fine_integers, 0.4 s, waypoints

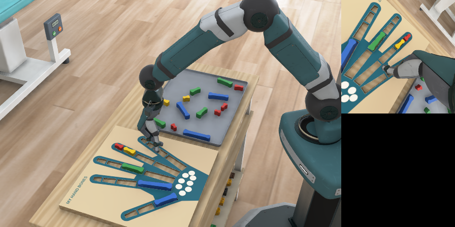R 506 -157 55, -45 39 -80, 61 -52 -60, 0, tips 55 41 118, 20 45 120, 5 41 64. Base. Camera 727 819 1001, -19 -75 -64, -97 25 0
50589,-15731,5498,-23043,-10561,3501,0,5540,4105,11810,1998,4493,11989,536,4057,6424,0,0,0

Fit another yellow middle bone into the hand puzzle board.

46076,-29278,5536,-23637,-8819,2932,0,5584,4106,11813,1997,4500,11989,540,3990,6456,7,-1,-1
